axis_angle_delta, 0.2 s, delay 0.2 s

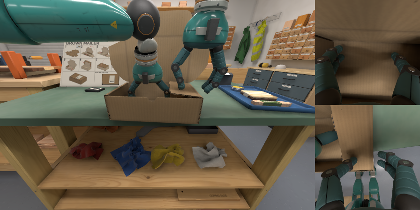R 473 -98 948, 12 2 -99, -9 -100 -3, 48, tips 0 -33 145, 12 32 147, -12 32 147. L 567 30 871, 41 0 -91, -9 -100 -3, 114, tips 0 66 146, 12 -65 147, -12 -64 147. Base. Head 0 24. Camera 195 1 1012, 91 0 -41, 0 -100 0

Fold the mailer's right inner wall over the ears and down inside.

right position: 0.5 -0.8 -2.8; rotation: -0.48 0.87 -0.13 2.1; gripper: 5.0; thumb: 0.0 -0.2 0.0; index: 0.0 -0.1 -0.1; middle: 0.0 -0.1 0.0
left position: 0.0 0.2 -1.4; rotation: -0.35 0.84 -0.42 0.7; gripper: 9.9; thumb: 0.0 -0.9 0.2; index: 0.0 0.1 0.0; middle: 0.0 1.8 0.3
base: 0.0 0.0 0.0
head: 0.0 -0.1
